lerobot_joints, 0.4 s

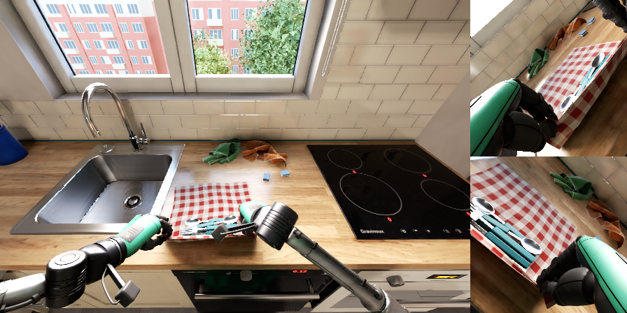R joints 13 28 -47 129 6 -87 45, 350 -34 221, -3 3 -100, 98 20 -2, 0, tips 13 42 125, 22 48 125, 3 51 126, -13 47 122, -28 49 110. L joints -36 87 -11 140 -18 -31 85, 331 198 221, 30 -13 -94, -86 39 -33, 0, tips 15 -45 122, 21 -58 125, 4 -56 124, -12 -51 121, -27 -55 110. Torso joints 404. Base. Head 0 39. Camera 90 0 713, 77 0 -64, 0 -100 0
{"right_j1.pos": 13.2, "right_j2.pos": 28.0, "right_j3.pos": -47.5, "right_j4.pos": 128.9, "right_j5.pos": 5.8, "right_j6.pos": -87.1, "right_j7.pos": 45.0, "right_grip.pos": 0, "right_thumb_x.pos": 12.7, "right_thumb_y.pos": 42.3, "right_thumb_z.pos": 124.6, "right_index_x.pos": 22.3, "right_index_y.pos": 47.9, "right_index_z.pos": 124.9, "right_middle_x.pos": 2.8, "right_middle_y.pos": 51.3, "right_middle_z.pos": 125.6, "right_ring_x.pos": -12.6, "right_ring_y.pos": 47.4, "right_ring_z.pos": 122.0, "right_little_x.pos": -28.1, "right_little_y.pos": 49.3, "right_little_z.pos": 109.7, "left_j1.pos": -35.9, "left_j2.pos": 86.6, "left_j3.pos": -11.1, "left_j4.pos": 139.7, "left_j5.pos": -18.5, "left_j6.pos": -30.7, "left_j7.pos": 84.7, "left_grip.pos": 0, "left_thumb_x.pos": 15.3, "left_thumb_y.pos": -45.4, "left_thumb_z.pos": 122.2, "left_index_x.pos": 20.7, "left_index_y.pos": -57.9, "left_index_z.pos": 125.1, "left_middle_x.pos": 3.9, "left_middle_y.pos": -55.5, "left_middle_z.pos": 123.8, "left_ring_x.pos": -12.5, "left_ring_y.pos": -50.9, "left_ring_z.pos": 120.6, "left_little_x.pos": -27.3, "left_little_y.pos": -55.2, "left_little_z.pos": 109.5, "t1.pos": 403.5, "forward.pos": 0.0, "left.pos": 0.0, "turn_left.pos": 0.0, "pan.pos": 0.0, "tilt.pos": 38.9}

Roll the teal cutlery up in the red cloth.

{"right_j1.pos": 16.3, "right_j2.pos": 25.8, "right_j3.pos": -45.8, "right_j4.pos": 124.8, "right_j5.pos": 9.6, "right_j6.pos": -88.1, "right_j7.pos": 42.8, "right_grip.pos": 0, "right_thumb_x.pos": 18.1, "right_thumb_y.pos": 71.2, "right_thumb_z.pos": 110.4, "right_index_x.pos": 19.4, "right_index_y.pos": 33.6, "right_index_z.pos": 118.3, "right_middle_x.pos": 4.8, "right_middle_y.pos": 43.2, "right_middle_z.pos": 121.6, "right_ring_x.pos": -12.6, "right_ring_y.pos": 47.4, "right_ring_z.pos": 122.0, "right_little_x.pos": -28.0, "right_little_y.pos": 49.3, "right_little_z.pos": 109.7, "left_j1.pos": -13.3, "left_j2.pos": 77.8, "left_j3.pos": -24.0, "left_j4.pos": 137.4, "left_j5.pos": 12.0, "left_j6.pos": -37.2, "left_j7.pos": 56.0, "left_grip.pos": 0, "left_thumb_x.pos": 17.4, "left_thumb_y.pos": -60.4, "left_thumb_z.pos": 115.7, "left_index_x.pos": 20.1, "left_index_y.pos": -46.6, "left_index_z.pos": 121.3, "left_middle_x.pos": 3.9, "left_middle_y.pos": -52.8, "left_middle_z.pos": 122.9, "left_ring_x.pos": -12.5, "left_ring_y.pos": -50.4, "left_ring_z.pos": 120.6, "left_little_x.pos": -27.2, "left_little_y.pos": -55.1, "left_little_z.pos": 109.5, "t1.pos": 403.5, "forward.pos": 0.0, "left.pos": 0.0, "turn_left.pos": 0.0, "pan.pos": 0.2, "tilt.pos": 39.0}
